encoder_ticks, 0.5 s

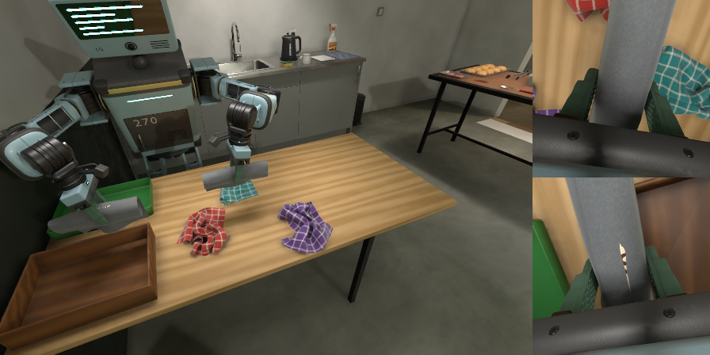R joints 109 29 -71 70 -92 95 -48, 617 -174 189, 1 21 -98, 100 -2 0, 49. L joints 108 38 -72 80 -88 95 -48, 585 219 191, -1 -21 -98, -100 0 1, 49. Torso joints 422. Base. Camera 1277 91 681, -76 26 -59, 35 94 -4
3282,2372,1240,2846,1002,3125,1499,49,3280,2481,1230,2957,1046,3130,1498,49,422,0,0,2048

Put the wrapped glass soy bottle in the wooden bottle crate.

3277,2374,1235,2707,991,3110,1357,39,3281,2481,1230,2958,1046,3131,1499,39,422,0,0,2048
